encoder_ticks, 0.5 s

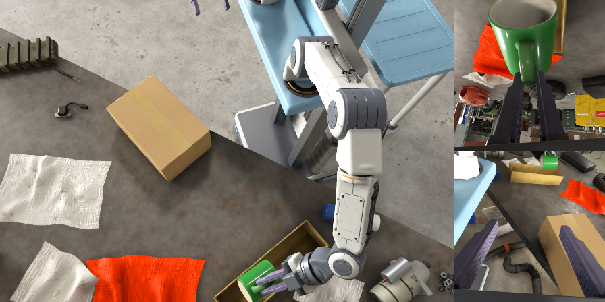R joints 23 0 144 56 81 22, 496 -60 363, 0 89 -45, 98 8 16, 80. L joints 75 50 81 57 49 -96, 581 694 200, 67 4 -74, -24 96 -16, 14. Torso joints 909. Camera 661 649 1066, -10 -35 -93, -96 29 0
2311,2049,3689,2688,2967,2304,80,2896,2615,2971,2694,2608,956,14,909

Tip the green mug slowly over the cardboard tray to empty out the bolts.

2311,2049,3689,2688,2967,2303,80,2961,2626,3032,2864,2669,785,0,909
